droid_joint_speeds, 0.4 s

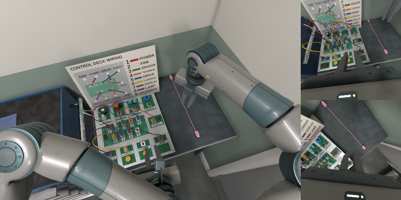R joints 125 45 -120 85 -65 89 71, 642 -364 216, -2 2 -100, -62 -79 0, 15. L joints 118 -21 -96 105 -100 100 135, 460 -203 188, 69 13 -71, 18 -98 0, 25. Torso joints 590. Base. Camera 335 -225 805, 49 2 -87, -4 -100 -5

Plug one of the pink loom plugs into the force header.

[0.00, 0.00, -0.01, 0.28, -0.48, -0.34, -0.20, 0.85, 0.01, 0.08, 0.10, -0.10, -0.17, -0.16, -0.48, 0.78, 0.001, 0.000, 0.000, 0.000]
